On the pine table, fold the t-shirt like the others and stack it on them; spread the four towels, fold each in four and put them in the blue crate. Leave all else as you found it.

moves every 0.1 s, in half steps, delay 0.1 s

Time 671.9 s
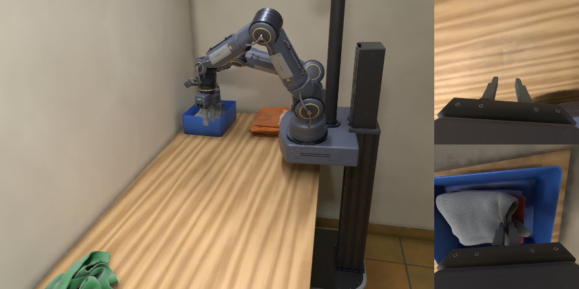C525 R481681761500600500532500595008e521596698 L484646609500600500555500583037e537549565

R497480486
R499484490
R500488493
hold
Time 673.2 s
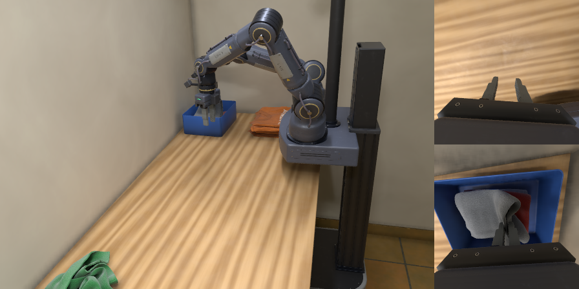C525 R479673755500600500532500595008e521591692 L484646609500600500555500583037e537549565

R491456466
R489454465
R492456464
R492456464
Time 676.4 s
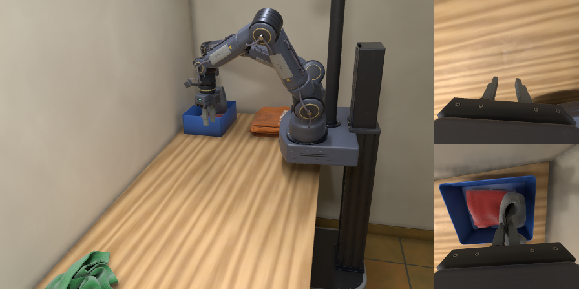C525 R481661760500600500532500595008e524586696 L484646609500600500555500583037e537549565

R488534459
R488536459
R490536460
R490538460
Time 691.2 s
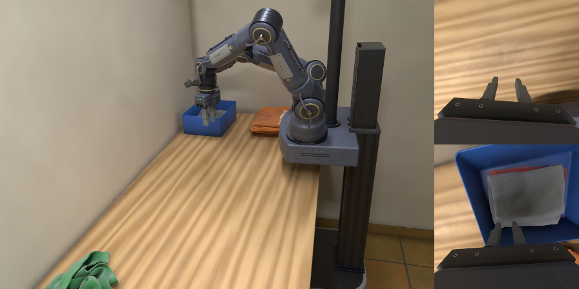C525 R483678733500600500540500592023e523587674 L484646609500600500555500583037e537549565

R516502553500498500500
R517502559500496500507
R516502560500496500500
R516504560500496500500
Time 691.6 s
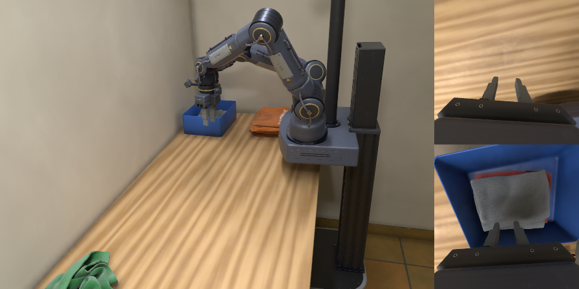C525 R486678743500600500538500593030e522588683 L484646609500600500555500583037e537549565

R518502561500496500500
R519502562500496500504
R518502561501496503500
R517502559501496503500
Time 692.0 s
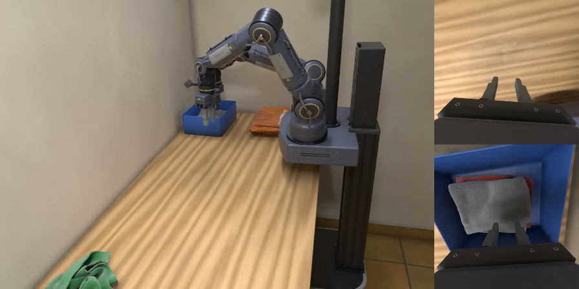C525 R489679756501600500535500594034e522590693 L484646609500600500555500583037e537549565

R516502553500496500500
R514502545
R512502534500498500500
R508500524
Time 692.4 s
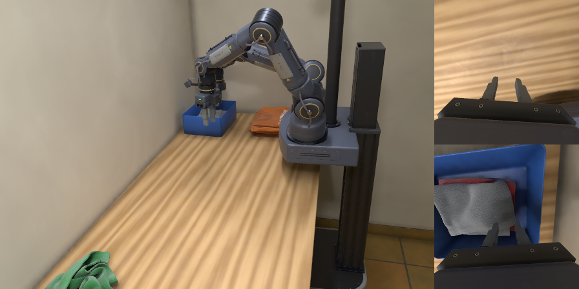C525 R492680767500600500533500594034e522593701 L484646609500600500555500583037e537549565

R504498512
hold
hold
hold
hold
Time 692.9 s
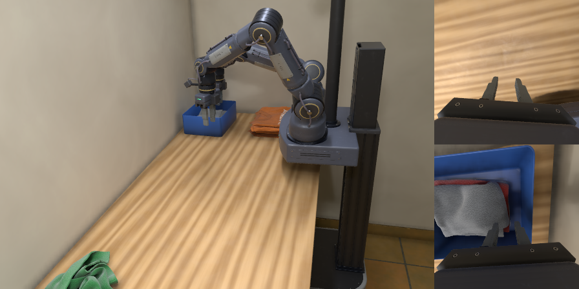C525 R492680769500600500533500594034e523593702 L484646609500600500555500583037e537549565

hold
R502500497
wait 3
R503502499
R504506500
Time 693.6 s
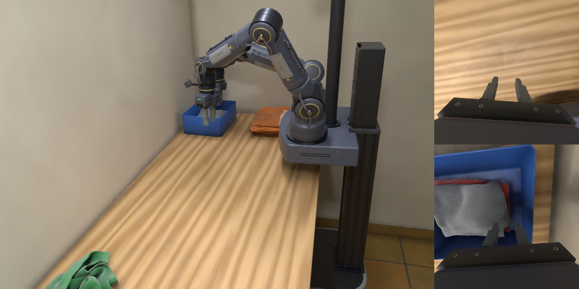C525 R492680769500600500533500594034e522593702 L484646609500600500555500583037e537549565

R506512502500498500500
R506516502
R507518500
R506520499500498500497
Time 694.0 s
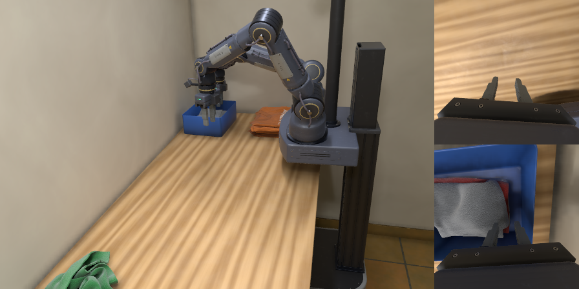C525 R493683769500600500532500595034e522594703 L484646609500600500555500583037e537549565

R504522500
R502522501
R503520499
R501516498
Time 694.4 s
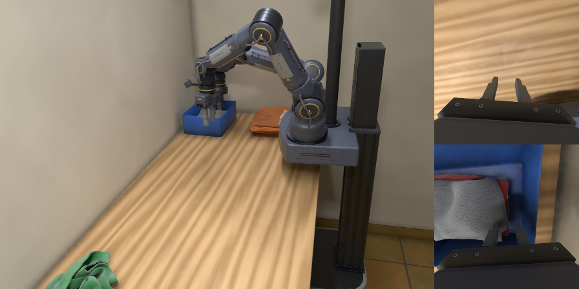C525 R494688769500600500531500595031e521597703 L484646609500600500555500583037e537549565

R501510498
R501508498
R503504499
hold
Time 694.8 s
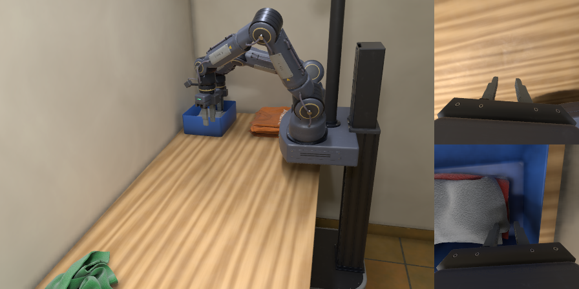C525 R494690769500600500531500595031e521598704 L484646609500600500555500583037e537549565

hold
hold
R502498501502500501494
hold
hold
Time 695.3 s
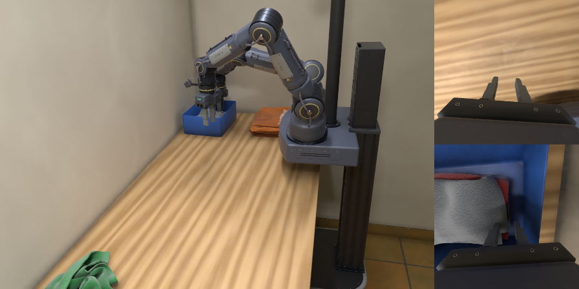C525 R494690769500600500531500595031e521598704 L484646609500600500555500583037e537549565

R501498498
hold
hold
R501500498500500500493
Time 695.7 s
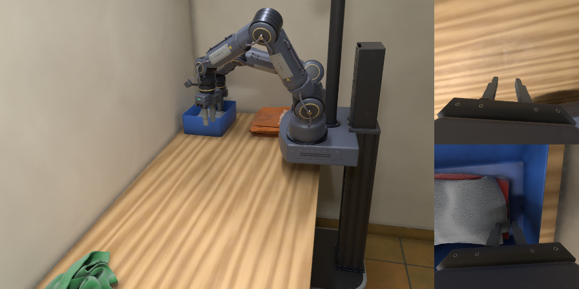C525 R494690769500600500531500595025e521598703 L484646609500600500555500583037e537549565

R500500496
R500498493500500500492
R499498490
R499498490500500500489
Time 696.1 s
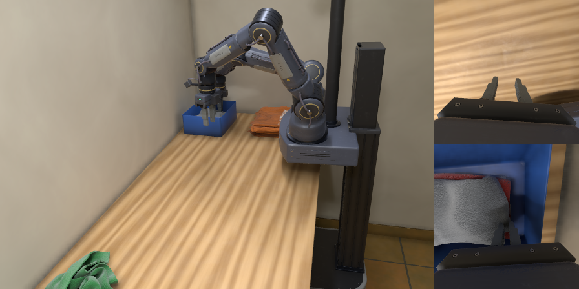C525 R493690768500600500531500595010e521598702 L484646609500600500555500583037e537549565

R499500490
R501500491
R500498493
R500498493
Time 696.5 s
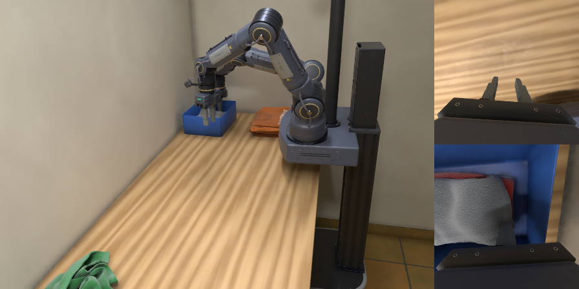C525 R493690766500600500531500595000e521598701 L484646609500600500555500583037e537549565

hold
hold
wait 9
R504498498
R507498497
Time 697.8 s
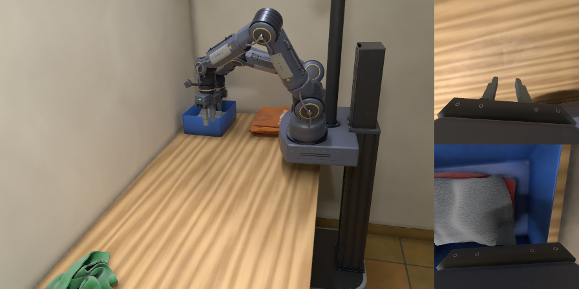C525 R493690766500600500531500595000e521597701 L484646609500600500555500583037e537549565

R509498497
R510498495
R513498494
R514498493
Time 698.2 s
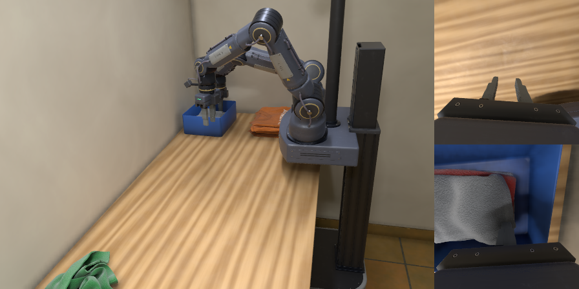C525 R495690765500600500531500595000e521596700 L484646609500600500555500583037e537549565

R516500494
R514500493
R513498494e504488500
R512498493e503490499
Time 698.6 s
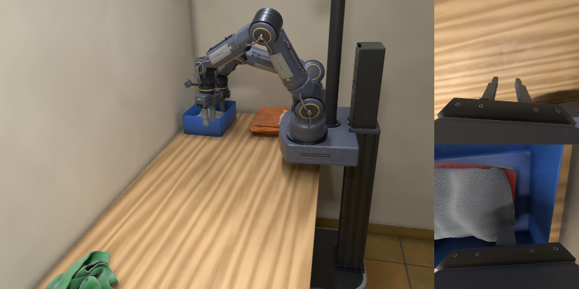C525 R497690764500600500531500595000e521594699 L484646609500600500555500583037e537549565

R508498495
R507498497
hold
hold
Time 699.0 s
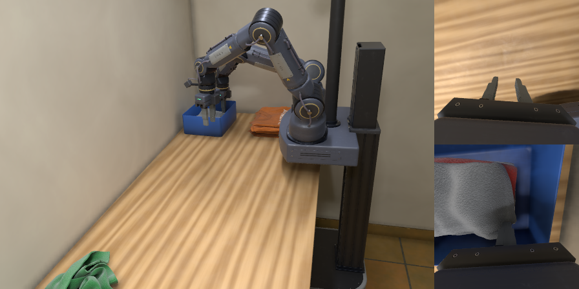C525 R498690763500600500531500595000e522593698 L484646609500600500555500583037e537549565

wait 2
R503498499
R503494499
R503490499500500500510
R501484498500500500508
R501482498500500500514
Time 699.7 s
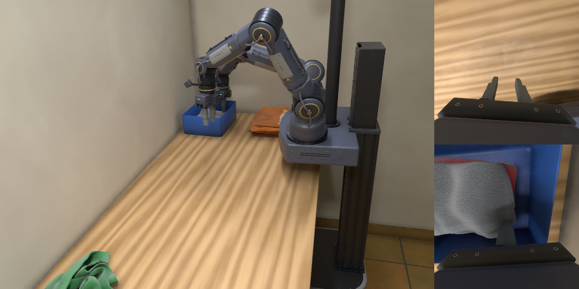C525 R498689763500600500531500595000e522592698 L484646609500600500555500583037e537549565

R500482500503500499500
R501488503503500499525
R497492505506500499500
R493496507506500499527
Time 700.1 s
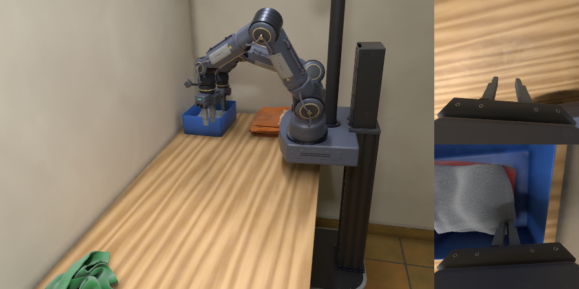C525 R498686764501600502531498595023e522591697 L484646609500600500555500583037e537549565

R488498507507500497500
R490498508507500497510
R493498507507500500500
R494500506507500500500
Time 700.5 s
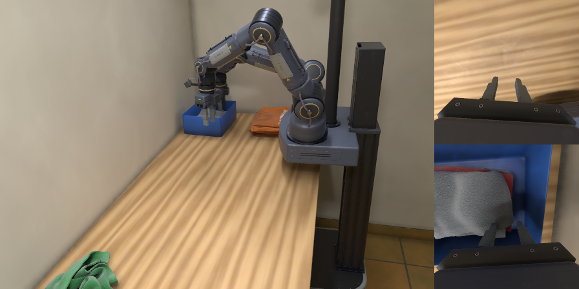C525 R495686765502600507531493595045e521593696 L484646609500600500555500583037e537549565

R498508503
R499516502
R503518502
R503516499
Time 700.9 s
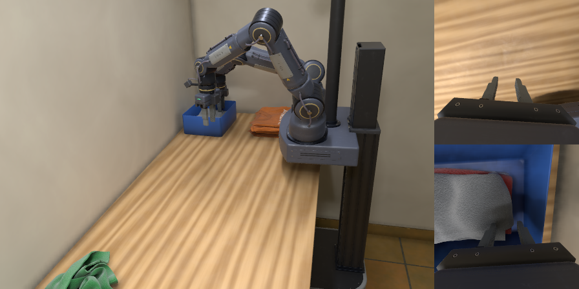C525 R495689766502600509531491595045e520596696 L484646609500600500555500583037e537549565

R503514499
R501510498
hold
hold
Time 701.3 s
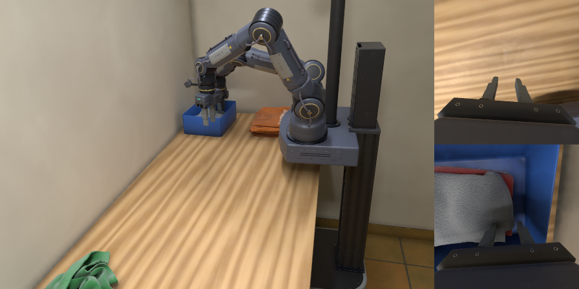C525 R495691766502600508531491595045e520597696 L484646609500600500555500583037e537549565

R502500501
hold
R503500499500500500494
R503500499
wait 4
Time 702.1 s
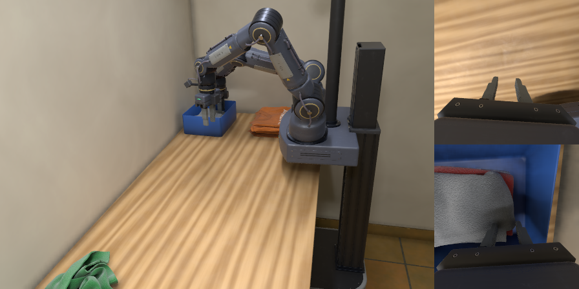C525 R495691766502600508531491595039e520597696 L484646609500600500555500583037e537549565

R503500499503500499493
R502500497
R500500493503500499490
R500500493504500498490
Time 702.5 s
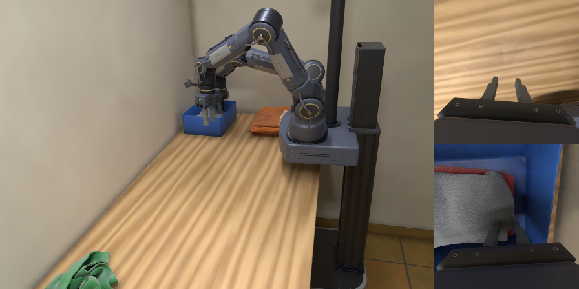C525 R495691765502600509531490595023e520597695 L484646609500600500555500583037e537549565

R500500493506500499494
R500500493508500498500
R498498492508500498493
R499498490509500497500
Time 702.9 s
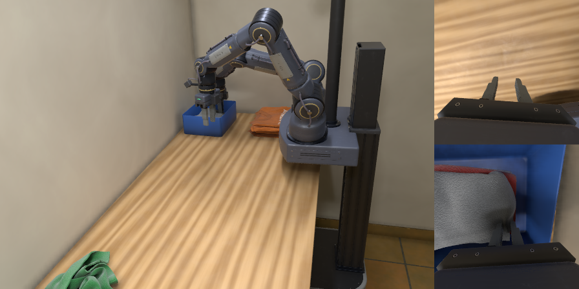C525 R494691763504599514531485594010e519598690 L484646609500600500555500583037e537549565

R501500491509500497495
R499500490511500498495
R500500493508500498500
R498500492506500499500
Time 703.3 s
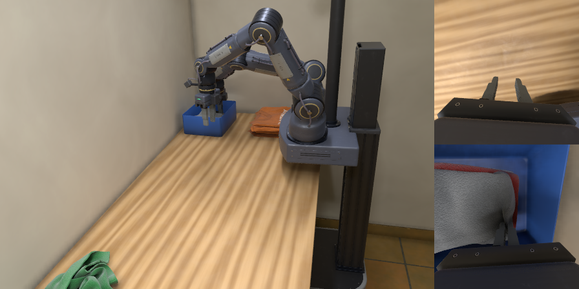C525 R494691762506598521530478593005e519599685 L484646609500600500555500583037e537549565

R499502494
R500502496500500500490
hold
hold
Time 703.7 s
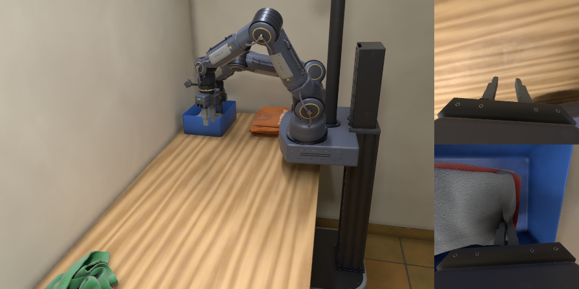C525 R494691761506597521531478593004e518600684 L484646609500600500555500583037e537549565

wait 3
R501496498497500501500
R501492498494500501500
R503488499491500503500
R503486499488500504500
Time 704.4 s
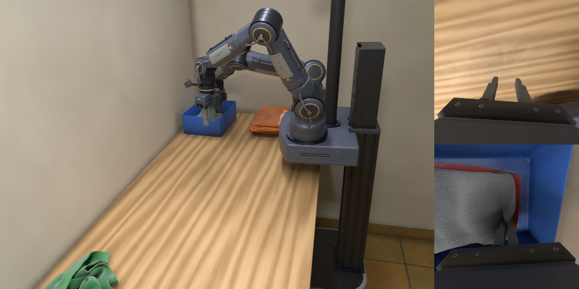C525 R493690761505598518531481593004e519598686 L484646609500600500555500583037e537549565

R504486498485500505500
R503486495485500505500
R508490491485500505500
R512492489485500505500
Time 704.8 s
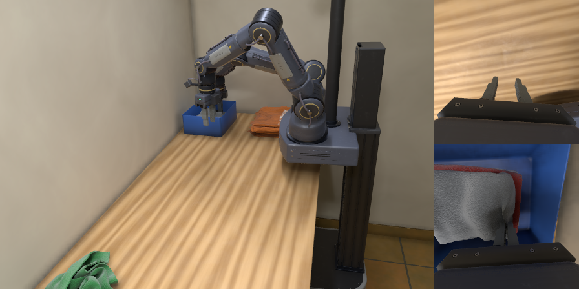C525 R494688759502600507531493595004e520594691 L484646609500600500555500583037e537549565

R516494486483500504500
R517496485483500504500
R515500488485500505500
R511502490488500504500
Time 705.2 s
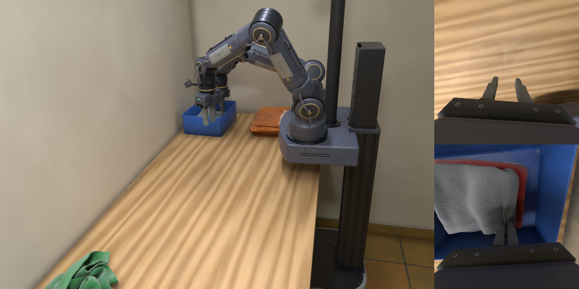C525 R497687757499600497531503595004e522590695 L484646609500600500555500583037e537549565

R507504493491500503500
R506504494492500502500
hold
hold
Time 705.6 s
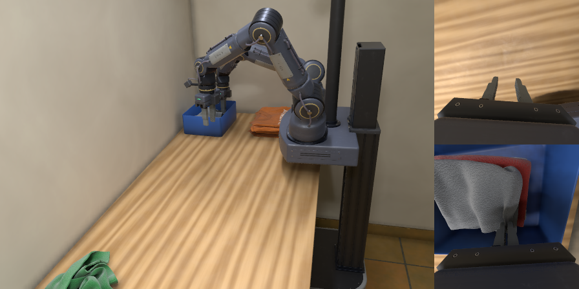C525 R498688756498600492531508595004e523590697 L484646609500600500555500583037e537549565

hold
R503498502
R505498508
R506498513
R506498513499500502510
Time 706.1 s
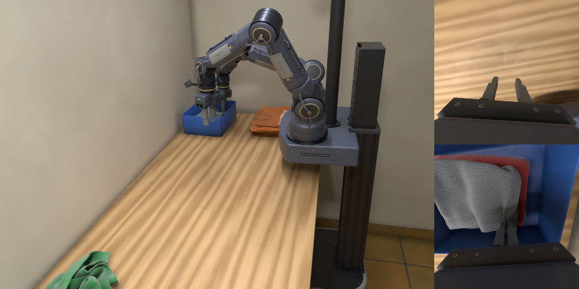C525 R498688758498600492531508595004e523590699 L484646609500600500555500583037e537549565

R505498510499500502505
R505498508500500500512
R505496508
R505496508500500500510
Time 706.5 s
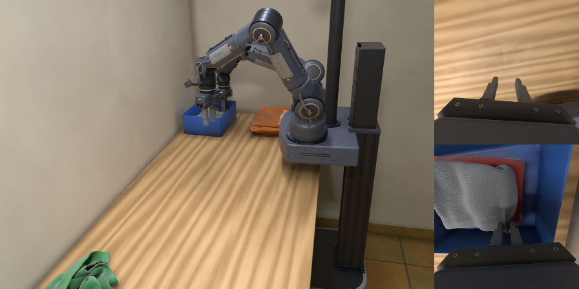C525 R499688760498600492531509595009e523591700 L484646609500600500555500583037e537549565

R503494509
R503494509500500500518
R505488510
R505484508
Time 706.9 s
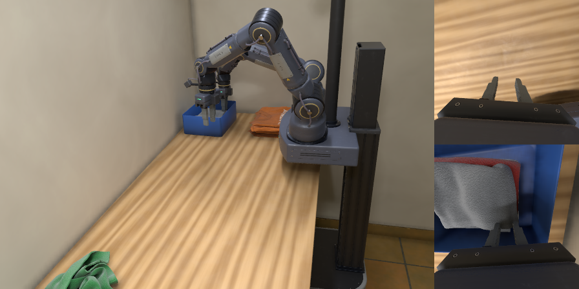C525 R499687762498600492531509595027e523590702 L484646609500600500555500583037e537549565

R503480507
R502482504
R503484502
R503488502
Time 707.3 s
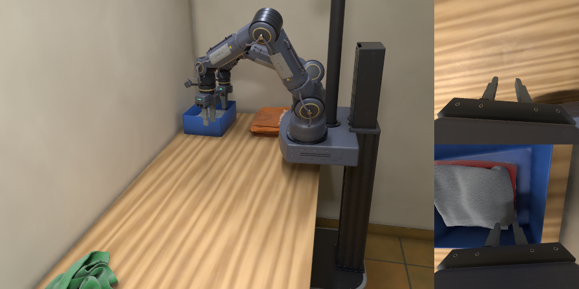C525 R500683763498600492531509595027e524589702 L484646609500600500555500583037e537549565

hold
hold
hold
R497488498503500499500
R492474497506500499503
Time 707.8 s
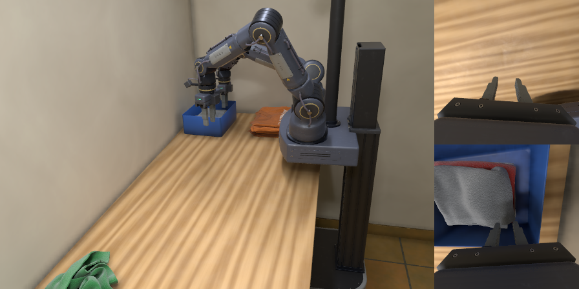C525 R500683763498600492531509595027e524588702 L484646609500600500555500583037e537549565

R489458495507500500500
R487450494508500498505
R486442489508500498500
R482438484508498498500
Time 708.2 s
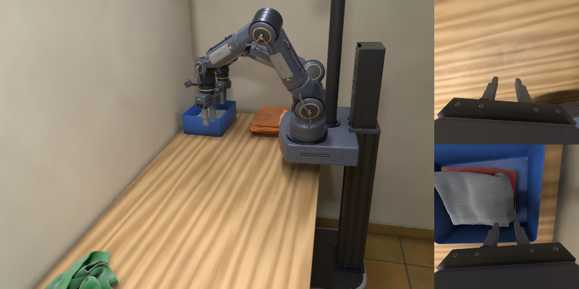C525 R497674762499600497531503595032e525584696 L484646609500600500555500583037e537549565

R482436476506498499500
R483440470501498498504
R482444465500498500500
R483448460500498500500
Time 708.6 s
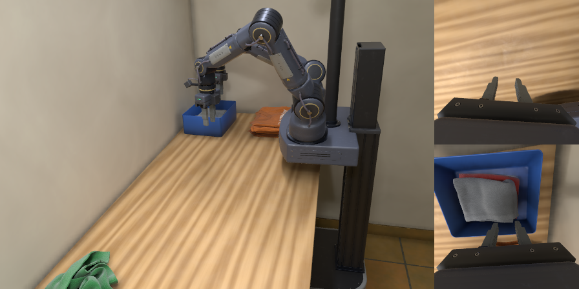C525 R493662757500600500530500595036e527579689 L484646609500600500555500583037e537549565

R485454460500498500500
R489462465500498500500
R492472471
R496482481500498500500
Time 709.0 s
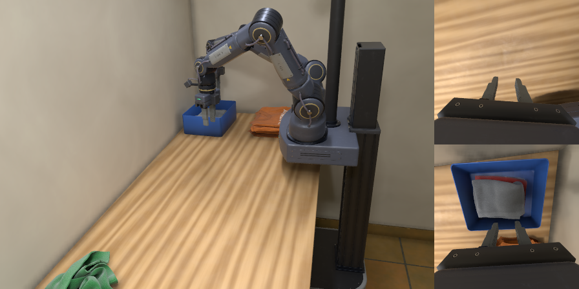C525 R490653750500600500528500596036e529575683 L484646609500600500555500583037e536549565

R499490490
hold
hold
hold
